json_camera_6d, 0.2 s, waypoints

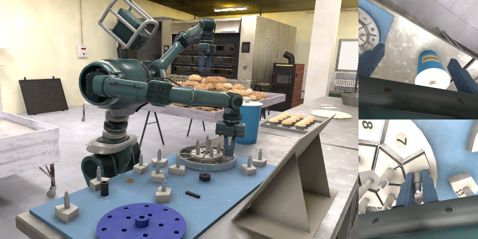R 198 131 1191, -4 98 22, 95 10 -28, 13. L 128 -251 1474, -3 98 21, 36 -18 91, 110. Base. Camera 436, 3 -98 -21
{"right": {"position": [0.198, 0.131, 1.191], "rotation": [0.299, -0.199, 0.933, 0.954, 0.098, -0.285], "gripper": 0.013}, "left": {"position": [0.128, -0.251, 1.474], "rotation": [-0.931, -0.105, 0.349, 0.363, -0.184, 0.913], "gripper": 0.110}, "base": [0.000, 0.000, 0.000]}

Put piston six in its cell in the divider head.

{"right": {"position": [0.198, 0.131, 1.191], "rotation": [0.299, -0.199, 0.933, 0.954, 0.098, -0.285], "gripper": 0.024}, "left": {"position": [0.128, -0.251, 1.474], "rotation": [-0.931, -0.105, 0.349, 0.363, -0.184, 0.913], "gripper": 0.110}, "base": [0.000, 0.000, 0.000]}
